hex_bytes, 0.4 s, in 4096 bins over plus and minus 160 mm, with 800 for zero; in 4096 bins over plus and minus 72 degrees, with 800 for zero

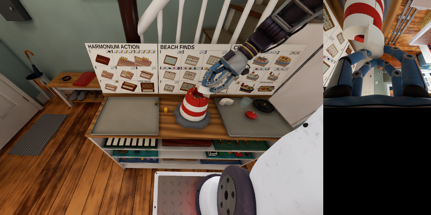R 200 290 382, -59 80 -8, 12 -1 -99, 21, tips 18 -17 145, 18 20 145, -18 4 146, -18 -5 146. Base. Camera 552, 0 76 66, 100 0 0

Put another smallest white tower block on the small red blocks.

7F57ED9B68808028AFF26800800800800800800800800800800800800800800800
